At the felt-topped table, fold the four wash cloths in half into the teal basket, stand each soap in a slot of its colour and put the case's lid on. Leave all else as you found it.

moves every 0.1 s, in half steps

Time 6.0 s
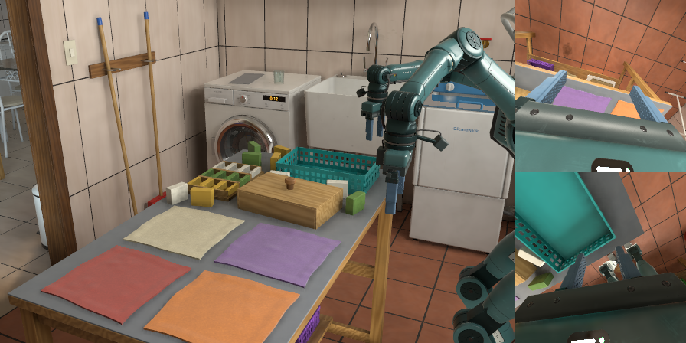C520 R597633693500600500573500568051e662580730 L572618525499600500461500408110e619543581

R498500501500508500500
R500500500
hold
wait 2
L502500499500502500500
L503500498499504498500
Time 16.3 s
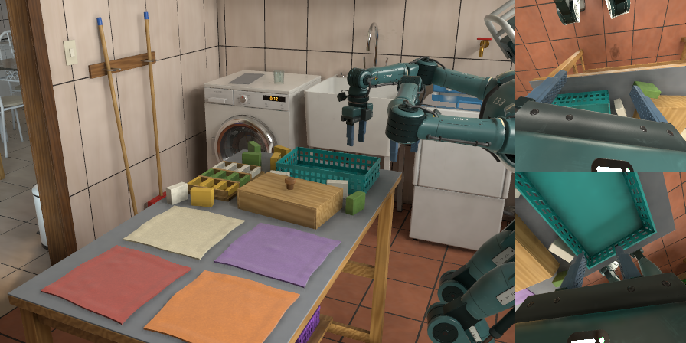C520 R576633676500600500571500570051e641580718 L607633644500600500428500430110e587587574

B523530516
B524532518
L500500500 B526535519
B527536519
B528537520
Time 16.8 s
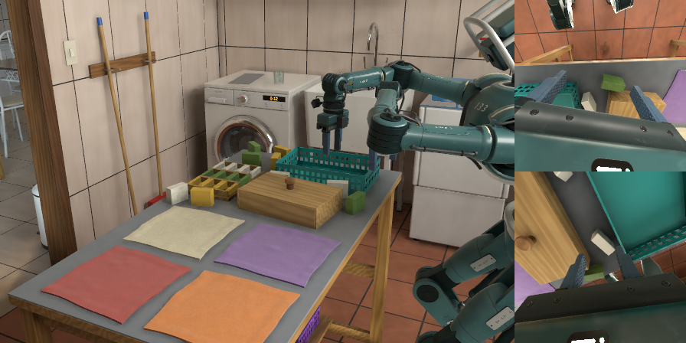C520 R555633657500600500567500574051e615580702 L589633626500600500433500426110e572587554

B529538520
B529539521
B529540521
B529539521
B529538520
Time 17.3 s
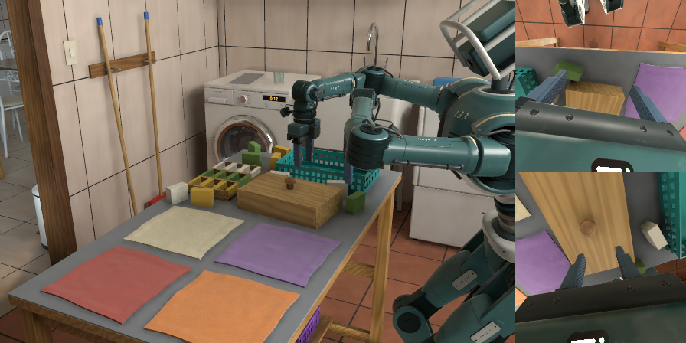C520 R528633627500600500560500580051e587580680 L564633600500600500440500420110e555587529

B529538520
B528537520
B527536520
B526534518
B524532517
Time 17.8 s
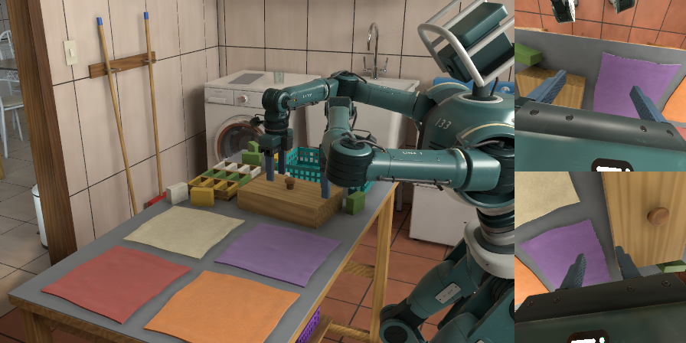C520 R509633603500600500555500584051e561580657 L547633579500600500445500416110e541587504

B523530516
B521528515
B519525514
B517522512
B515519510
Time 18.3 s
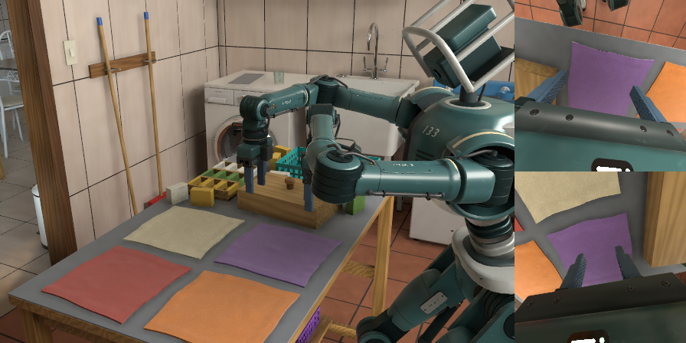C520 R494633581500600500550500587051e544580639 L533633559500600500450500413110e532587485

B512516509
B509513507
B507510505
B505506503
hold
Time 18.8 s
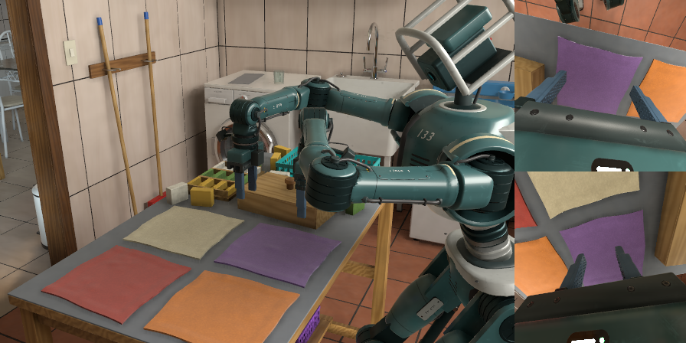C520 R488633573500600500548500588051e537580631 L528633551500600500452500412110e529587477

hold
hold
hold
hold
R500508500 L500508500500500500496
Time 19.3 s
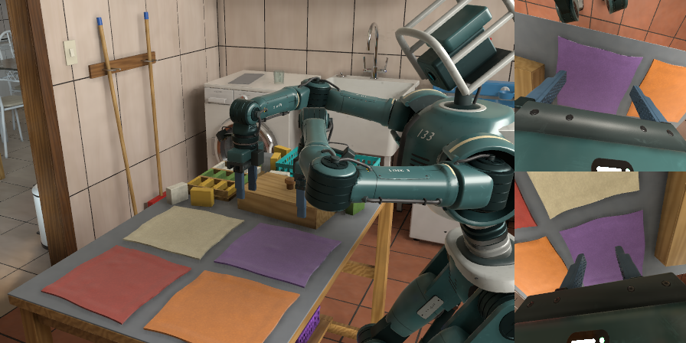C520 R489633573500600500548500588051e537580631 L528633552500600500452500412110e529587477

R501518502 L500518500500500500489
R501530502 L500530500
R500538500 L501538502500500500490
R501544502 L503544501
R501548502 L503546501500502500490
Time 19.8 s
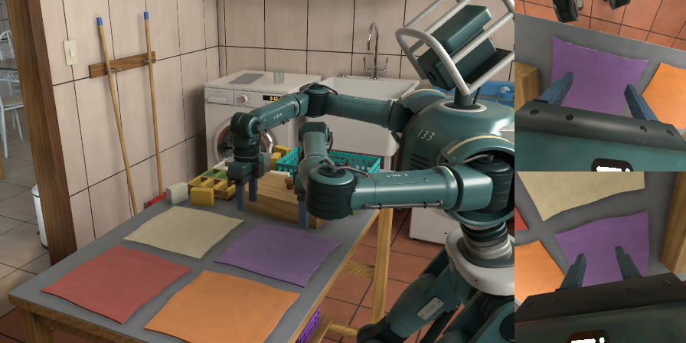C520 R489643574500600500548500588051e536584632 L528643552500600500452500412085e528591477

R501550502 L502548499
R503550501500502500500 L500550500500500500490
R501550502 L500550500500500500500
R501550502 L501550502500500500489
R501550502 L503550501
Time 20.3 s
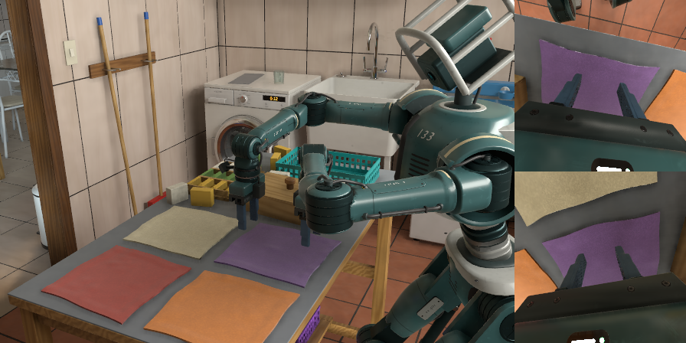C520 R489657574500600500549500587051e536591632 L529657552500600500451500413061e528599477

R503548501 L503548501500502500492
R503546501 L500544500
R500540500 L501540502500500500496
R501532502 L501532502
R501522502 L500522500
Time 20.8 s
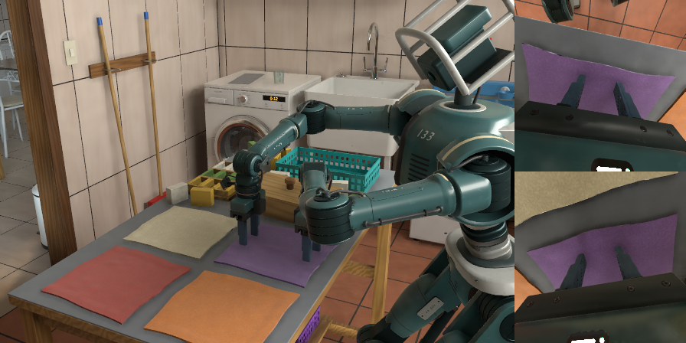C520 R490667574500600500549500587051e536597632 L529667552500600499451500413050e529605478

hold
R500502500
L500500500
hold
R500500500
R500504500 L500504500
R500506500 L500506500
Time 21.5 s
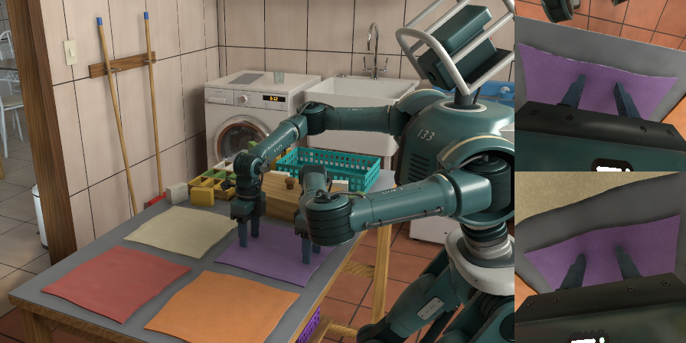C520 R490669574500600500549500587051e536598632 L529669552500600500451500413050e529605478

R500506500 L500506500
R500506500 L500506500
R500506500 L500506500
R500508500500500500497 L500508500
hold
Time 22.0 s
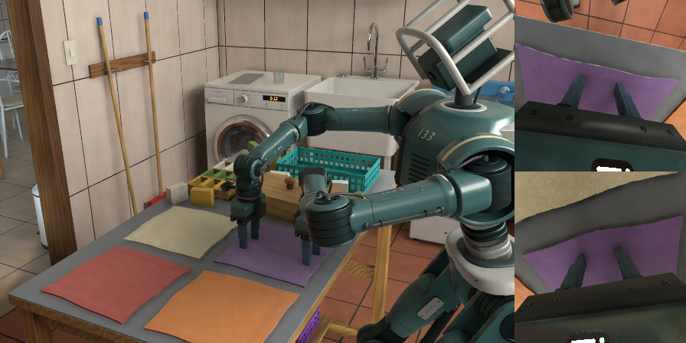C520 R490670574500600500549500587049e536598631 L529670552500600500451500413050e529606478

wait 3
R500508500
hold
hold
R501508502500500500495 L502506499500500500493
R501506502
hold
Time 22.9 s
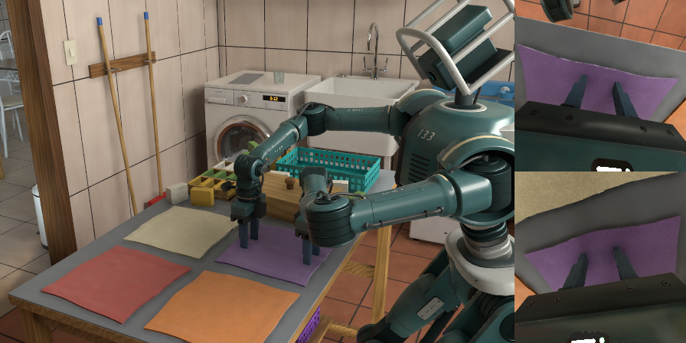C520 R490670574499600500549501587044e536598632 L529670552500600500451500413044e529606478

hold
R501508502501500497493 L500508500500500500493
L500506500
hold
hold
R500508500500500500493 L499508498499500498493
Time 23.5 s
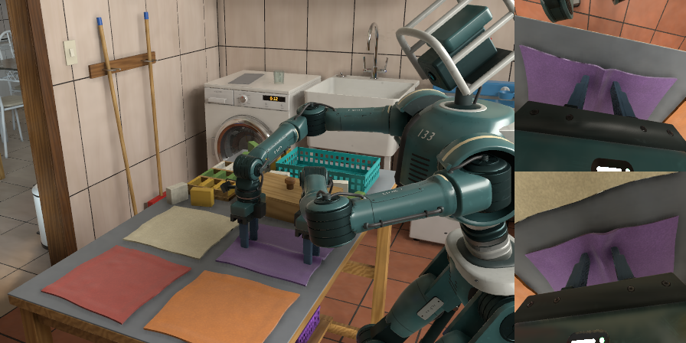C520 R490670574500600500549500587038e536599631 L529670552499600500451500413038e529606478

hold
R501506502 L500506500
R501508502
R501508502502502499493 L500506500500500500493
hold
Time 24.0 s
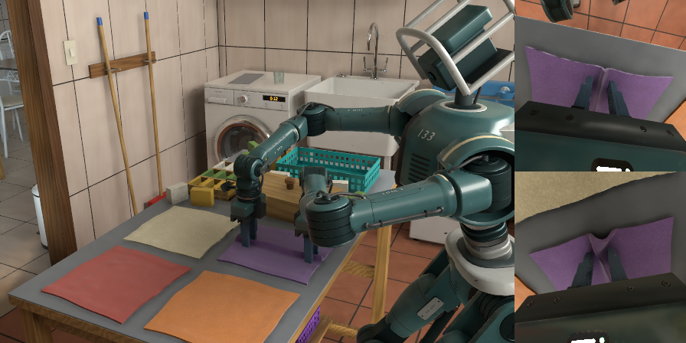C520 R490670574500600500549500587026e536599631 L529670552500600500451500413026e529606478

L501506497
hold
R501508502500500500493 L501508497499500498493
hold
R501508502502500499493 L500506500500500500493
hold
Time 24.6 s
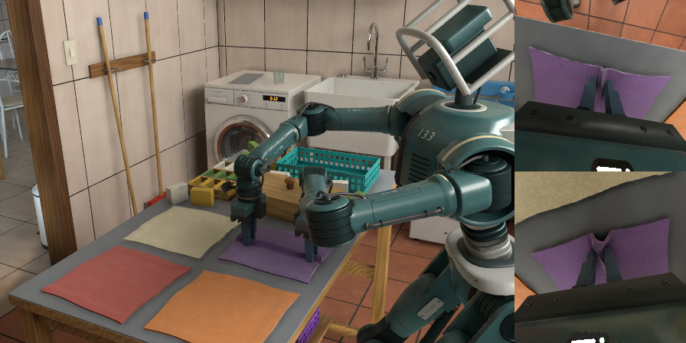C520 R490670574499600500549500587015e536598631 L529670552500600500451500413015e529606478

R501508502499500498493 L499506498499500498493
R501508502499500498493 L499508498499500498493
hold
L500506500
hold
hold
hold
hold
hold
hold
hold
hold
hold
hold
hold
hold
hold
hold
hold
hold
hold
hold
hold
hold
L500508500
hold
hold
L500506500
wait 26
R498500501 L500500500
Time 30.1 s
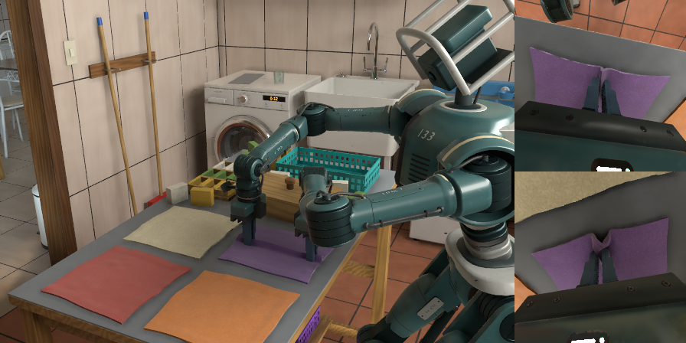C520 R490670574500600500549500587008e536599631 L529670552500600500451500413007e529606478

R501492502 L500492500
R500480500 L499482498
R500470500 L502470499
R500464500 L502464499
R500460500 L500460500
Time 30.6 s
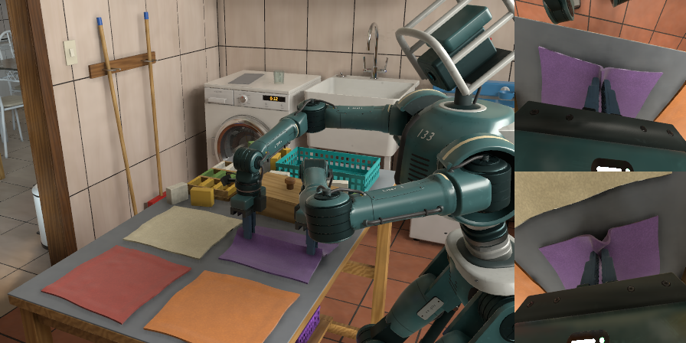C520 R490665574500600500549500587007e536596632 L529665552500600500451500413007e529603477

R498458501 L500460500
R500460500 L500460500
R500460500 L500460500
R500460500 L500460500
R500460500 L500460500
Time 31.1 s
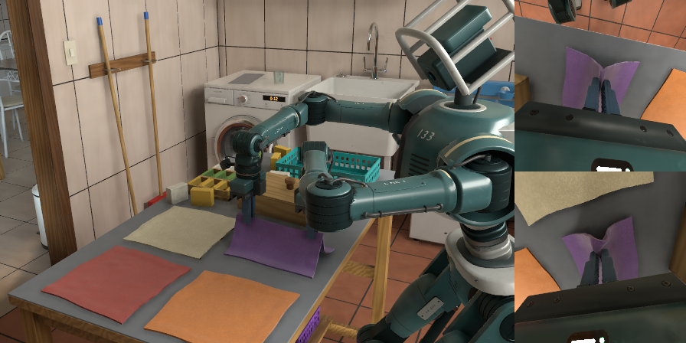C520 R490652574500600500549500587007e536590633 L529652552500600500451500413007e528597477

R500460500 L500460500
R500460500 L500460500
R500460500 L500462500
R500460500 L500460500
R500460500 L500460500
